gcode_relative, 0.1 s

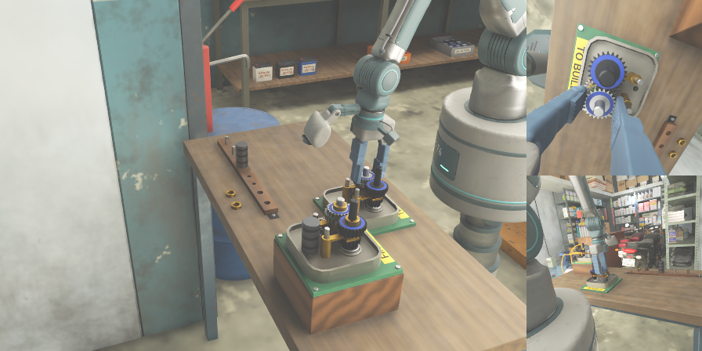R 475 206 893, 8 2 -100, 97 23 9, 44. Base. Camera 846 1301 1567, -11 -85 -51, -99 13 0

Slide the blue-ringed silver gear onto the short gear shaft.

G91 G1 X-0.1 Y0.0 Z0.0 A-0.1 B-0.4 C0.0 S58.7
